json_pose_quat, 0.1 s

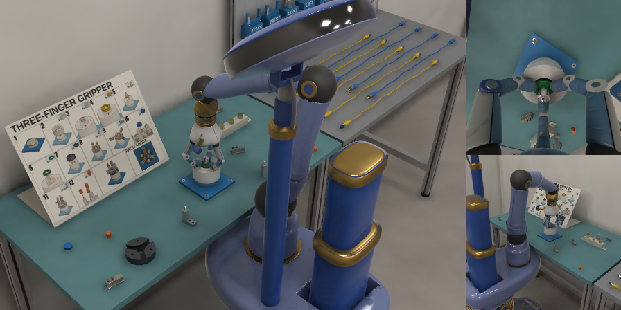R 325 -6 71, -1 1 -100, 100 0 -1, 25, tips 0 -21 132, 18 10 132, -18 10 131. Base. Camera -679 967 1170, 54 -58 -61, -73 -68 1
{"arm": {"position": [0.325, -0.006, 0.071], "rotation": [0.005, -0.706, -0.709, 0.000], "gripper": 0.025, "thumb": [0.000, -0.021, 0.132], "index": [0.018, 0.010, 0.132], "middle": [-0.018, 0.010, 0.131]}, "base": [0.000, 0.000, 0.000]}

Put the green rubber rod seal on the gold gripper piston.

{"arm": {"gripper": 0.024, "thumb": [0.000, -0.021, 0.131], "index": [0.018, 0.011, 0.132], "middle": [-0.018, 0.011, 0.131]}}
